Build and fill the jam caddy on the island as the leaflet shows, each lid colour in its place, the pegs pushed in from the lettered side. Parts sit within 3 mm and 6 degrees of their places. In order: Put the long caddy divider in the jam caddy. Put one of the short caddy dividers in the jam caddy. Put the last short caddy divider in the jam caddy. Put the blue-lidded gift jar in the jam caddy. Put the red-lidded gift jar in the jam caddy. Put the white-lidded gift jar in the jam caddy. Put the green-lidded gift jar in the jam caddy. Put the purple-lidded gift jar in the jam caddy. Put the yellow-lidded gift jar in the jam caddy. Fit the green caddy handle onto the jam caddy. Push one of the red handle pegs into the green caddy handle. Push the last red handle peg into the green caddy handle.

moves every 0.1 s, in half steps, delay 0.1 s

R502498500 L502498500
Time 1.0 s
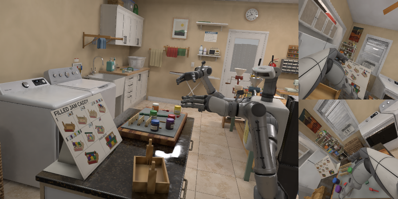C513 R573554644467532411409515539104t509490633i525612635m507613635r489613631e661601707 L554558483434534567575540553104t509510633i525388635m506387635r489387631e623628425

R502496500 L504496500
R504488500e500490500 L504486502e498488500
R504476502e500478500 L504474502e500476500
R504462502e500466500 L502464502e500466502
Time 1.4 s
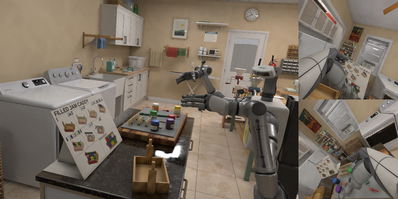C513 R573550644467532411409515539104t509490633i525612635m507613635r489613631e661598707 L554555483434534567575540553104t509510633i525388635m506387635r489387631e623625424

R504454502e498458500 L504456500e500456500
R502444500e496448500 L502444500e494446496
R502442500e494448500 L502442500e494442495
R502448500e496452498 L502448500e496448498
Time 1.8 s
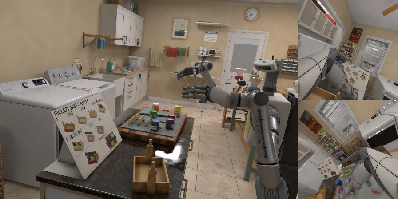C513 R573541644467532411409515539104t509490633i525612635m507613635r489613631e660588707 L554545483434534567575540553104t509510633i525388635m506387635r489387631e623614424

R504454500e498458500 L504454500e500456500
R504456500e500458500 L504454500e498456500
R504456500e500460500 L504456500e498458500
R504458500e500462500 L502458500e500460502
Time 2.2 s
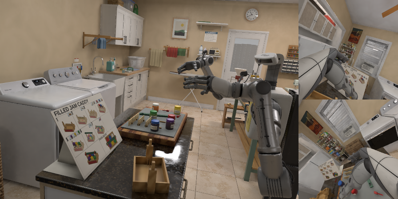C513 R573532644467532411409515539104t509490633i525612635m507613635r489613631e660579707 L554536483434534567575540553104t509510633i525388635m506387635r489387631e622605424

R502458500e500460498 L502456502e500458502
R502452500e498454500 L504452502e500452500
R504450502e498454500 L504450500e498452500
R504452502e498456500 L504452500e498456500
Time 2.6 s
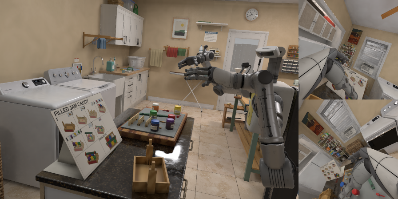C513 R573522644467532411409515539104t509490633i525612635m507613635r489613631e660570707 L554527483434534567575540553104t509510633i525388635m506387635r489387631e623596424

R504454500e498456500 L502452500e498454500
R502456500e498458500 L502456502e500458500
R502456500e500458500 L504458500e500458500
R504460500e500462500 L504460500e500462502
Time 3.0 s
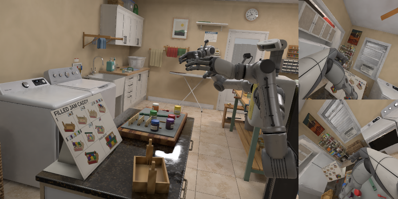C513 R573513644467532411409515539104t509490633i525612635m507613635r489613631e660561707 L554518483434534567575540553104t509510633i525388635m506387635r489387631e623587424

R504456500e498460498 L504456500e500458500
R504458502e500462498 L504458502e500460502
R504466502e502466500 L504466502e504468506
R504480500e504478500 L502478500e504480506
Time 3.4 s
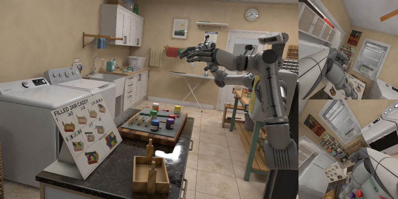C513 R573506644467532411409515539104t509490633i525612635m507613635r489613631e661553707 L554510483434534567575540553104t509510633i525388635m506387635r489387631e623580424

R502490500
hold
hold
hold
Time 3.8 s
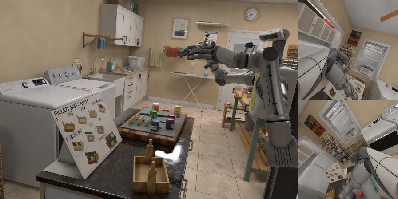C513 R573505644467532411409515539104t509490633i525612635m507613635r489613631e661551707 L554509483434534567575540553104t509510633i525388635m506387635r489387631e624579425

hold
B500501500
B499506501
B497514503
B495525506
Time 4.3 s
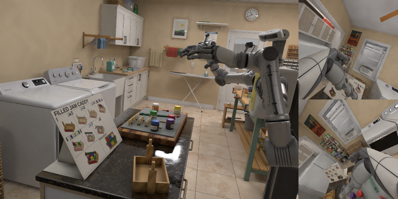C513 R573505643467532411409515539104t509490633i525612635m507613635r489613631e660551704 L554509483434534567575540553104t509510633i525388635m506387635r489387631e624579422

B493534508
L501502486 B490544510
B488552512
B487558514
